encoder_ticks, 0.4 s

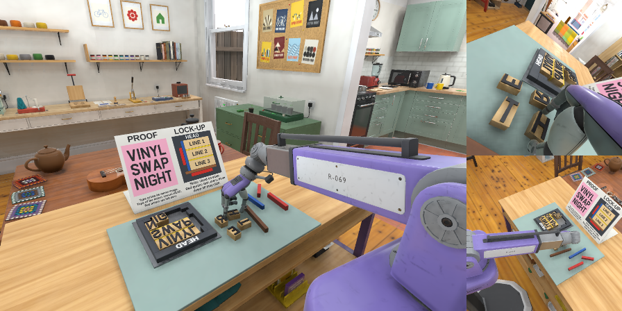R joints 4 75 114 38 -78 -99, 616 74 33, 0 0 -100, 7 100 0, 28, tips 15 15 122, 15 80 123, 6 36 87, -9 32 78, -18 32 70. Torso joints 708. Base. Camera -33 394 550, 83 -41 -38, -43 -90 1
2092,2902,114,2480,1159,922,28,15,15,122,15,80,123,6,36,87,-9,32,78,-18,32,70,708,0,0,2048

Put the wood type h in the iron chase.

2092,2901,114,2480,1159,921,23,15,20,122,15,78,123,6,36,87,-9,32,78,-18,32,70,708,0,0,2048
